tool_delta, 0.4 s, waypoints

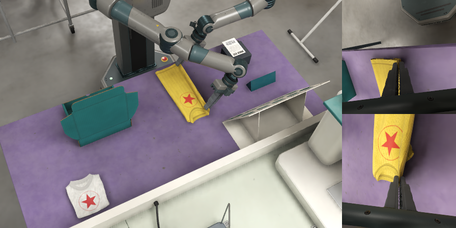R 218 1637 1121, -48 84 -24, 75 54 38, 4. L 81 1638 1391, -48 84 -25, 75 54 38, 4. Base. Camera 1669, 2 84 55, 100 -2 0

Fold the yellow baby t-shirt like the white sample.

R501501502501500500498 L501502501501500500498 B500500500
